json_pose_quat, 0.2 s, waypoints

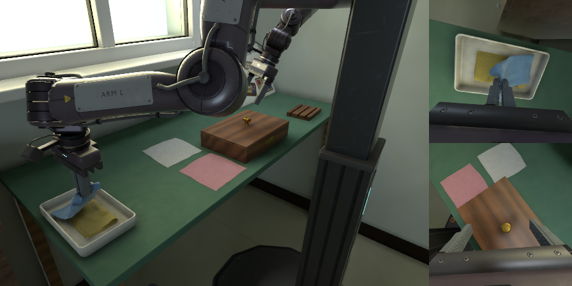R 274 -181 184, 27 38 -88, 82 -57 0, 110. L 367 419 91, 9 0 -100, 100 5 9, 4. Base. Camera -196 668 482, 53 -72 -45, -81 -59 0
{"right": {"position": [0.274, -0.181, 0.184], "rotation": [0.110, -0.861, -0.448, -0.214], "gripper": 0.110}, "left": {"position": [0.367, 0.419, 0.091], "rotation": [0.030, 0.689, 0.723, 0.032], "gripper": 0.004}, "base": [0.000, 0.000, 0.000]}

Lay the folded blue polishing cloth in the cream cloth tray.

{"left": {"position": [0.381, 0.420, 0.106], "rotation": [0.044, 0.695, 0.716, 0.044], "gripper": 0.006}}
